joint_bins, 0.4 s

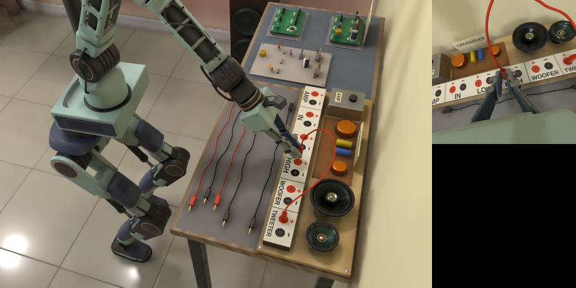R joints 17 21 2 114 43 8 -51, 628 -125 940, 64 -6 -76, -8 -100 1, 11. Torso joints 276. Base. Camera 630 -831 1801, -19 61 -77, 97 24 -5

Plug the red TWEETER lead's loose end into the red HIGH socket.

142 132 145 131 133 119 119 0 128 128 128 128
